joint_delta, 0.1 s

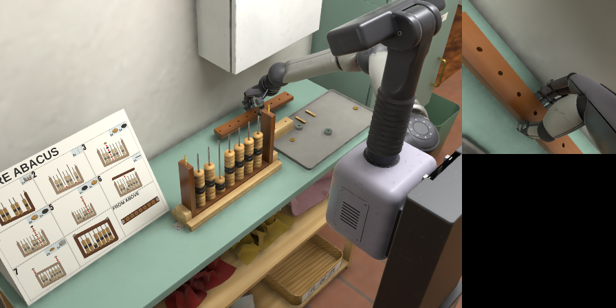R joints 108 41 41 75 -90 -29 41, 629 -254 41, -4 0 -100, 100 -2 -4, 35, tips 13 14 104, 17 61 105, 3 62 105, -10 61 102. Torso joints 721. Base. Camera -312 753 1086, 54 -52 -66, -69 -72 0

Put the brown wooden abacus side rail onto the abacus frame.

R546458472582419483656485t501522495i500487497m500493498r500498499 B500500500
